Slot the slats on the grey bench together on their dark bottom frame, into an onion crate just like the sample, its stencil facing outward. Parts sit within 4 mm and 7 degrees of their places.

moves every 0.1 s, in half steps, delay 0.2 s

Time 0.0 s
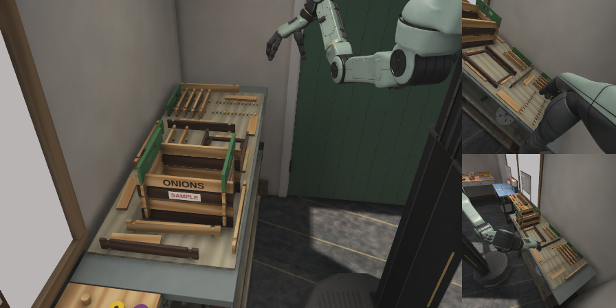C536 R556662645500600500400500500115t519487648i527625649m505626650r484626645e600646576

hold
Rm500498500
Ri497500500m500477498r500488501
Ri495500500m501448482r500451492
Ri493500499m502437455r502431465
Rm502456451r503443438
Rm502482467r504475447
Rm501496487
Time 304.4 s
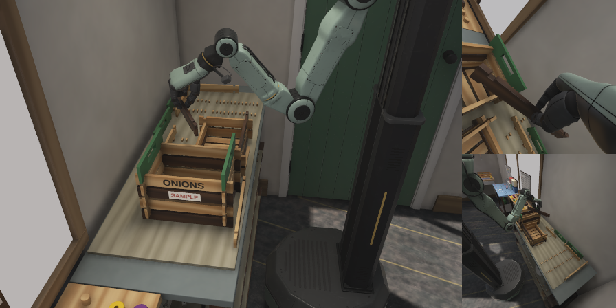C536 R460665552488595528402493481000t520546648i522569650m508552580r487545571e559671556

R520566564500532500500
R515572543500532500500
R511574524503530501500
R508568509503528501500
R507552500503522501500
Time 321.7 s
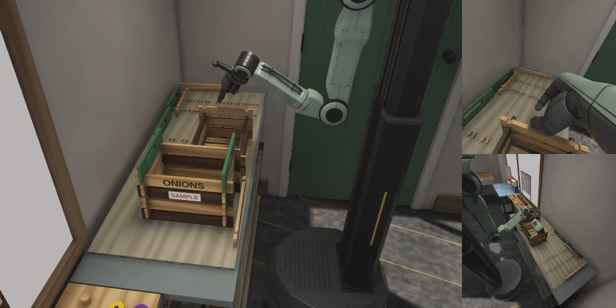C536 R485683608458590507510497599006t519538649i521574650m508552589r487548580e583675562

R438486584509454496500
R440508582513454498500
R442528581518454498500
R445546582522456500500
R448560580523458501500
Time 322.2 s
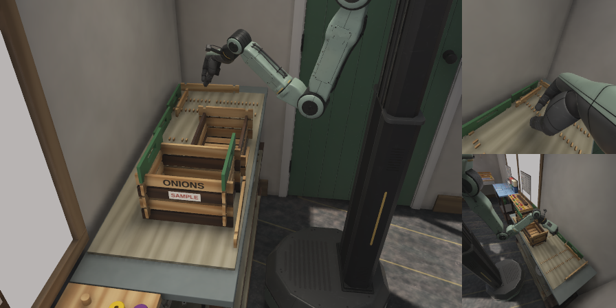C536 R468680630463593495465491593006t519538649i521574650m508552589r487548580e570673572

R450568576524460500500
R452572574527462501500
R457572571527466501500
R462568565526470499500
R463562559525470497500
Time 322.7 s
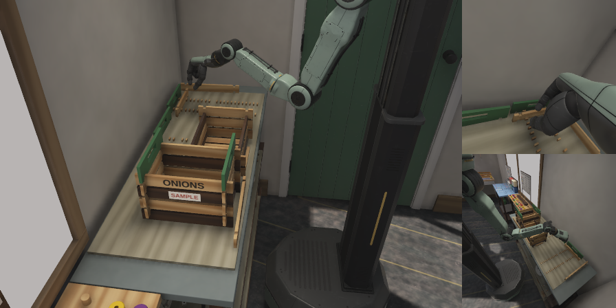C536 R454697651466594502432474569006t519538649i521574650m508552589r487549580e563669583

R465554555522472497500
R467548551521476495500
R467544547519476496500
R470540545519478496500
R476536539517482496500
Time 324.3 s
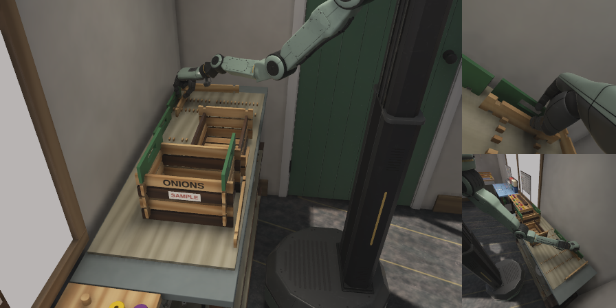C536 R439720676468593519410464525006t519538649i521574650m508552589r487549580e545653605

hold
R500510500
R500520500
R499526498
R500526500
R502522499
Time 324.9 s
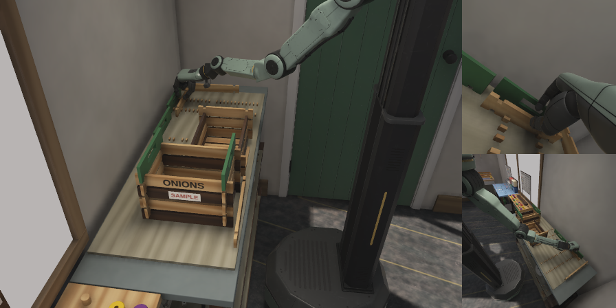C536 R438722676468593519410464525006t519538649i521574650m508552589r487549580e544652606

R500514500
R500508500
hold
hold
hold
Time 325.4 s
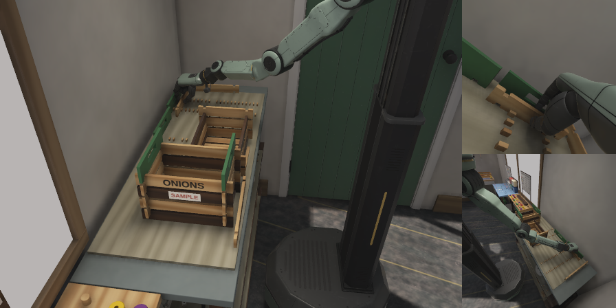C536 R438727676468593519410464525006t519538649i521574650m508552589r487549580e542650608

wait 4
Rt500505500i500497500
Rt500506500i500496500
Rt500506499i500495500
Rt500501499i501495500
Rt500505499i500497499
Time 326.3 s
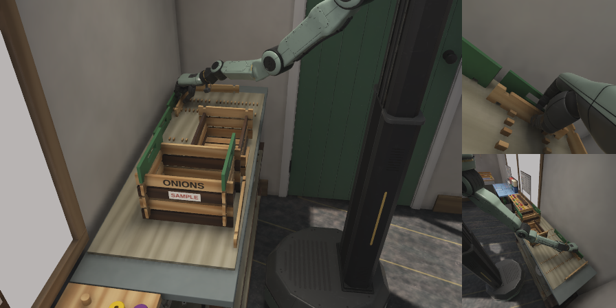C536 R439727676468593519410464525001t519542649i521571650m508552589r487549580e542650608

Rt501511497i501492497m500500497r500500498
Rt502518495i502487495m500500496r500500496
R500498500t502518494i502486495m500500496
R500498500t502518494i502486495m500500496r500500496
Rm500500496r500500497
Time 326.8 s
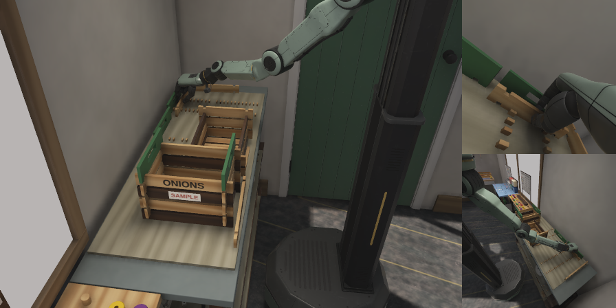C536 R439727676468593519410464525000t519544649i522569650m508553586r487549576e542650608

Rm500500496r500500497
Rm500500496r500501497
hold
Rm500500498r500497499
Rr500497499
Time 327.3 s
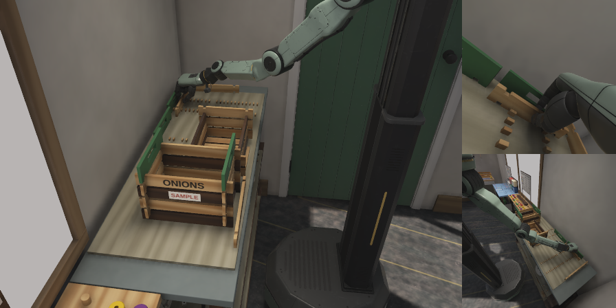C536 R439727676468593519410464525000t519544649i522569650m508553579r487549571e542650608

hold
Rr500498500
hold
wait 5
R498480501
R499462498500498500500
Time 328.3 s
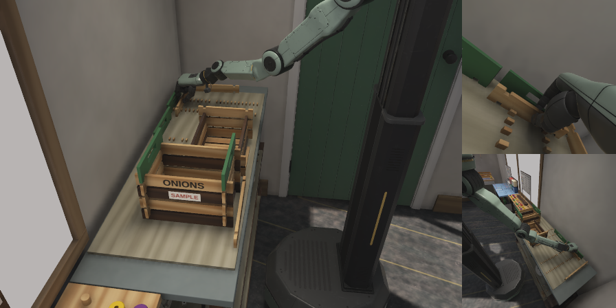C536 R439727676468593519410464525000t519544649i522569650m508553579r487545571e542650608

R503454491500494500500
R508452480500490500500
R518454463500480500500
R526450446502472499500
R530444431501464497500
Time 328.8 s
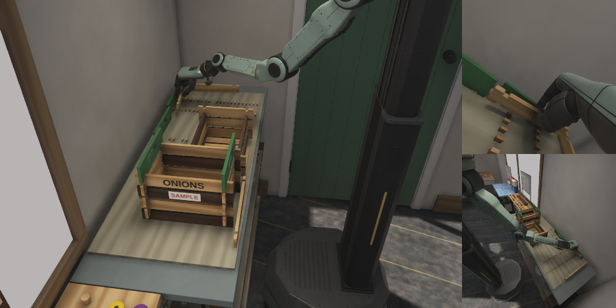C536 R441715672467593517408464517000t519545648i522569650m508553579r487545571e549657602

R532436422501458497500
R532432420499454498500
R532430420499452498500
R529430419499450498500
R527430419499450498500
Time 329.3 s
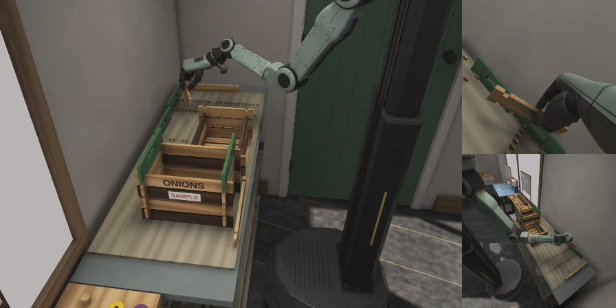C536 R449697651464593506408466480000t519545648i522569650m508553579r487545571e556663597

R526432414501452497500
R525436410501456497500
R526448404498464497500
R527460399499472496500
R530478392499482496500
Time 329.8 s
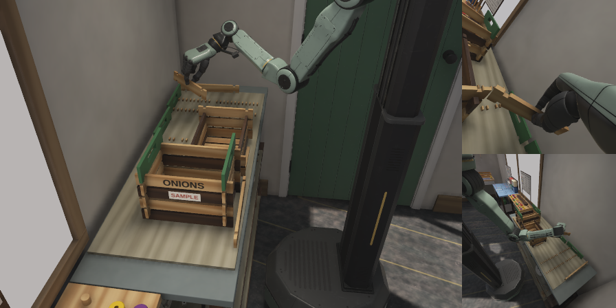C536 R457680626466594493423468445000t519545648i522569650m508553579r487545571e556663595

R531494389501492497500
R529506388501500497500
R531512389499502496500
R531514389499496496500
R532512391501488497500
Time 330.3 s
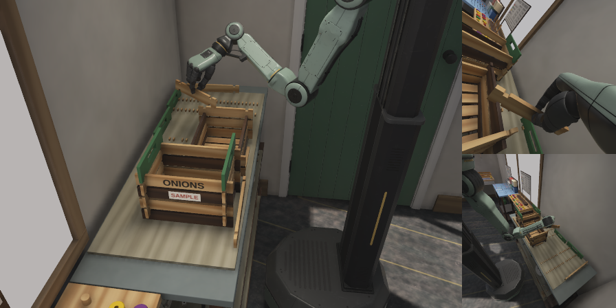C536 R466678596469595493425472440000t519545648i522569650m508553579r487545571e566671578

R533510392501480497500
R534510394501472497500
R532512395499466496500
R531514394499460496500
R530518399499458498500
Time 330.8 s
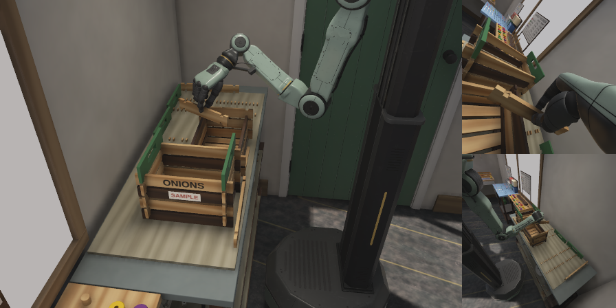C536 R475682566474596490438475425000t519545648i522569650m508553579r487545571e574674568

R529520408499458498500
R523520421499462498500
R518516434499468498500
R512512453499478498500
R508508470497484499500
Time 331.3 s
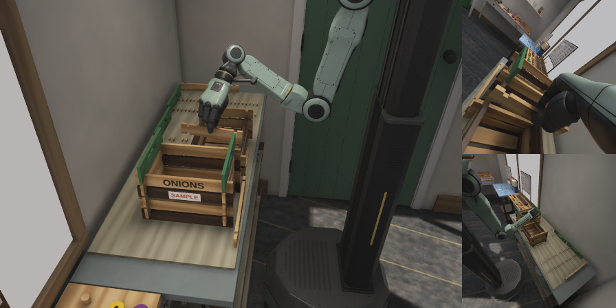C536 R483687542480597483468477408000t519545648i522569650m508553579r487545571e575674564

R506504484
R501500494
hold
hold
hold
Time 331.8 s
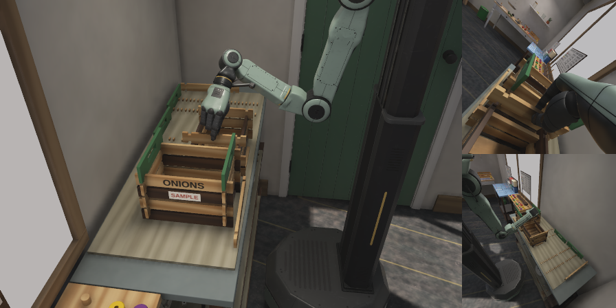C536 R484688538482596480474476406000t519545648i522569650m508553579r487545571e574674564

hold
R500502500502500499500
R500506500503502498500
R500510500503504498500
R500510500503504498500
R503510501503504498500
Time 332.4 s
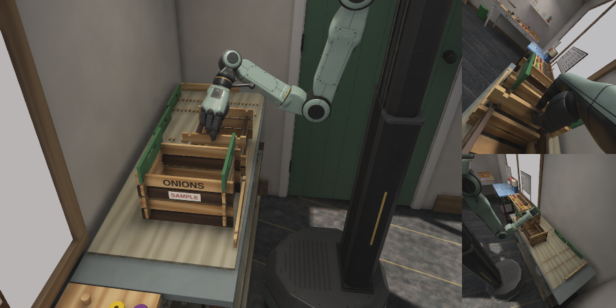C536 R484689538483597482473478406000t519545648i522569650m508553579r487545571e574674564

R503512501503502498500
R500512500
R499510498
R500510500
R500510500
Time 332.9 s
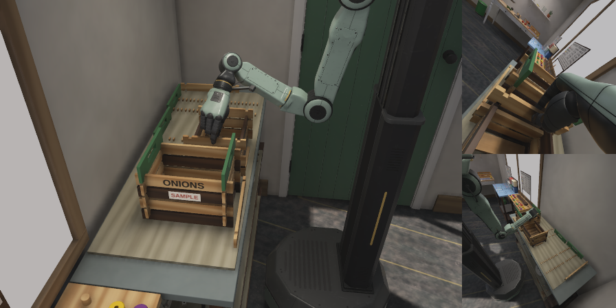C536 R484692538484597484471480406000t519545648i522569650m508553579r487545571e575675563

R500512500
R500512500
R500510500
R500510500
R500510500
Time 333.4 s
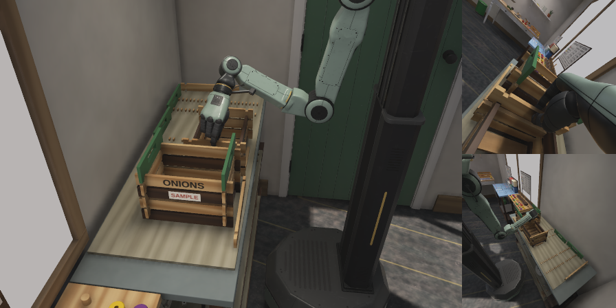C536 R484695538484597484471480406000t519545648i522569650m508553579r487545571e577675563

R500506500
R500504500
hold
hold
R500502500t502513496i502489496
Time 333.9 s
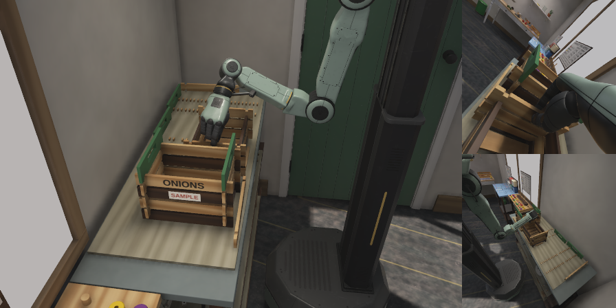C536 R484697538484597484471480406000t519545648i522569650m508553579r487545571e577675563

Rt501505499i501496499
R500504500t500499500i500501500
hold
Rt500499500
Rt500499500i499500500
Rt500497500i499502500
Rt500496500i499504500
hold
